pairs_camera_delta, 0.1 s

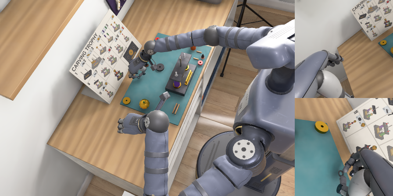R -51 -120 1531, 13 44 89, -95 31 -2, 2, tips 18 34 106, 19 58 107, 7 44 71, -9 40 64, -21 39 57. L -33 115 1025, 13 45 88, 90 32 -30, 96, tips 15 12 123, 21 -106 124, 4 -106 125, -13 -107 122, -28 -104 102. Base. Camera 2114, -13 -45 -88

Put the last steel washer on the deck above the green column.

R: position x=+13 y=-22 z=-39 rotation rx=-0.5 ry=-1.8 rz=-3.5 grip=-2 thumb thumb_x=+0 thumb_y=+3 thumb_z=-1 index index_x=+0 index_y=-2 index_z=-1 middle middle_x=+0 middle_y=+0 middle_z=-2 ring ring_x=+0 ring_y=+0 ring_z=-2 little little_x=+0 little_y=+0 little_z=-1 | L: position x=+1 y=+0 z=+0 rotation rx=+0.0 ry=-0.1 rz=+0.0 | base forward=+0 left=+0 turn_left=+0.0
